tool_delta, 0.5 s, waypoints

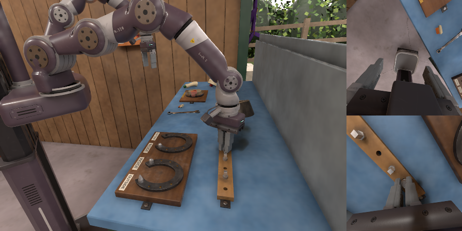R 144 354 516, -1 100 1, -74 -1 68, 12. L -145 152 1068, 0 100 0, 52 0 -85, 94. Base. Camera 390, -3 40 91, 100 8 0

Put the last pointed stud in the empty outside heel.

R513558460500500414488 L499499500500500500500 B500500500
